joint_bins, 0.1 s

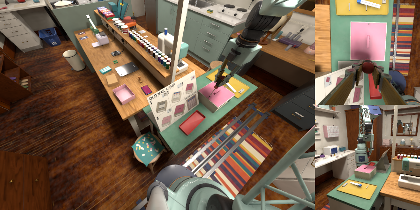R joints -12 26 112 0 41 44, 689 143 1076, 0 0 -100, -52 -85 0, 31. Torso joints 149. Base. Camera 41 245 1565, 48 27 -84, 50 -87 0

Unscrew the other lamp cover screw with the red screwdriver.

128 128 128 128 128 160 0 128 128 128 128
